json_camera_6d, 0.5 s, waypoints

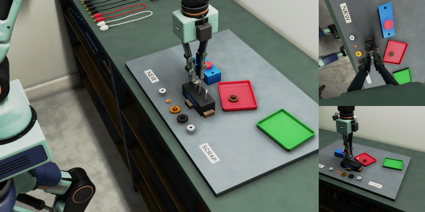R 97 -88 1052, 8 74 67, 89 -35 28, 10. Base. Camera 761, -7 -74 -67
{"arm": {"position": [0.097, -0.088, 1.052], "rotation": [-0.441, -0.580, 0.685, 0.894, -0.349, 0.281], "gripper": 0.010}, "base": [0.000, 0.000, 0.000]}

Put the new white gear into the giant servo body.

{"arm": {"position": [0.098, -0.086, 1.054], "rotation": [-0.437, -0.582, 0.686, 0.896, -0.346, 0.277], "gripper": 0.008}, "base": [0.000, 0.000, 0.000]}
